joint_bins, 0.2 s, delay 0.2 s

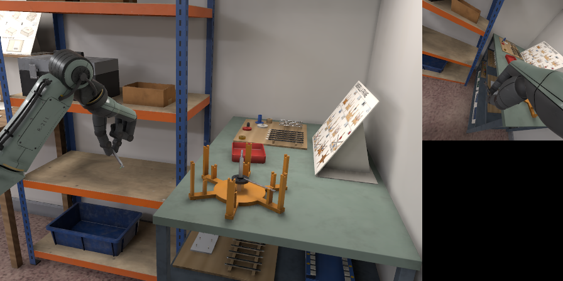R joints 37 -3 145 20 -106 -9, 426 -141 147, 6 11 -99, 97 -24 3, 0, tips 20 46 148, 22 66 150, 8 54 76, -13 51 67. Torso joints 659. Base. Camera -295 -684 470, 89 33 -32, 36 -93 3

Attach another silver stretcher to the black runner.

128 128 128 128 128 128 0 128 128 128 128 128 128 128 128 128 128 128 128 128 128 128 118
